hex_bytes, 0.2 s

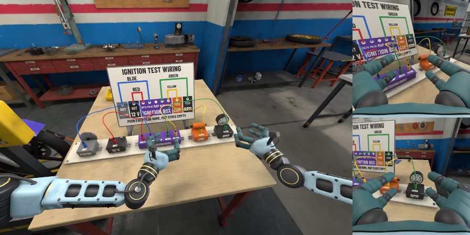R 290 418 409, -33 3 94, 94 0 33, 60, tips 19 -38 120, 19 38 120, -19 38 120, -19 -38 120. L -34 420 357, 36 2 93, 93 4 -36, 59, tips 19 38 120, 19 -38 120, -19 -38 120, -19 38 120. Base. Camera 593, 0 65 76, 100 0 0

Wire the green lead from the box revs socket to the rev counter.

done
